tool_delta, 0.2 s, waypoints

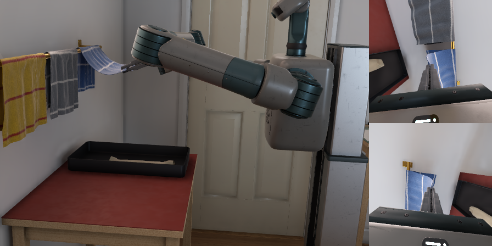R -195 157 1665, -92 39 10, 38 92 -5, 2. L -210 160 1511, -92 38 10, -38 -92 5, 2. Base. Camera 539, 1 23 97, 100 -3 0

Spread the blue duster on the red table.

R500474430463500500498 L500529429537500499499 B500501500
